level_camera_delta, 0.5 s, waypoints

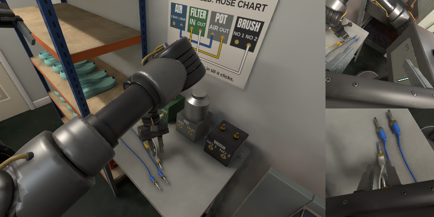R -12 590 415, 18 90 -39, -90 -1 -43, 27. L -407 169 457, 65 50 -57, -53 -24 -81, 110. Camera 631, 1 66 75, 100 -2 0

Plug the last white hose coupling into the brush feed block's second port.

R500502499 L499500501
